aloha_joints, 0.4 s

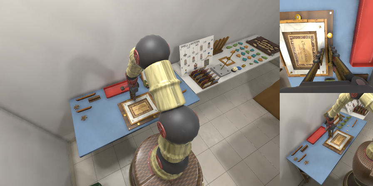R joints 10 15 38 95 0 32 84, 542 -91 56, -1 0 -100, 100 -8 -1, 18. Torso joints 267. Base. Camera 41 153 899, 50 -30 -81, -52 -86 0
[0.177, 0.269, 0.658, 1.660, -0.002, 0.555, 1.474, 0.14, 0.267, 0.000, 0.000, 0.000]

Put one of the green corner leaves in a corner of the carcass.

[0.318, 0.262, 0.626, 1.639, -0.005, 0.614, 0.956, 0.44, 0.267, 0.000, 0.000, 0.000]
